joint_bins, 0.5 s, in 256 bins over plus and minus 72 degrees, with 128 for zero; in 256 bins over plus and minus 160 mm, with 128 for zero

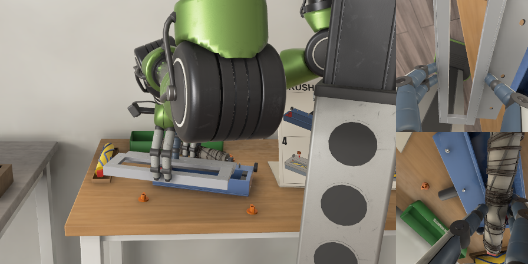R joints -5 -23 106 -54 -93 -77, 296 -326 106, 0 -26 -97, 9 96 -26, 32, tips 0 33 136, 12 82 142, -12 82 143. L joints -49 -25 119 21 -59 146, 239 -14 150, 0 0 -100, 21 -98 0, 77, tips 0 47 145, 12 -47 147, -12 -47 147. Torso joints 792. Base. Camera -152 713 474, 39 -87 -29, -91 -42 3

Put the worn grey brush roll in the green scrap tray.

153 149 115 150 106 161 35 128 128 128 128 128 128 128 128 128 128 128 128 128 128 128 126 128 128 128 128 128 128 128 128 128 128 128 128 128
